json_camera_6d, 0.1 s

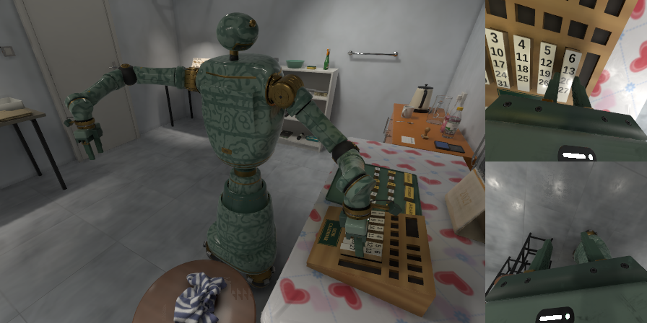R -629 -34 996, 1 88 48, -1 -48 88, 55. L 334 247 660, 23 91 35, -50 42 -76, 24. Base. Camera 1369, -1 -88 -48
{"right": {"position": [-0.629, -0.034, 0.996], "rotation": [-1.000, 0.015, -0.008, -0.014, -0.478, 0.878], "gripper": 0.055}, "left": {"position": [0.334, 0.247, 0.660], "rotation": [0.833, -0.002, -0.553, -0.502, 0.417, -0.758], "gripper": 0.024}, "base": [0.000, 0.000, 0.000]}

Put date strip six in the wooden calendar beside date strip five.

{"right": {"position": [-0.629, -0.034, 0.996], "rotation": [-1.000, 0.015, -0.008, -0.014, -0.478, 0.878], "gripper": 0.056}, "left": {"position": [0.335, 0.248, 0.661], "rotation": [0.834, 0.002, -0.551, -0.502, 0.416, -0.758], "gripper": 0.014}, "base": [0.000, 0.000, 0.000]}
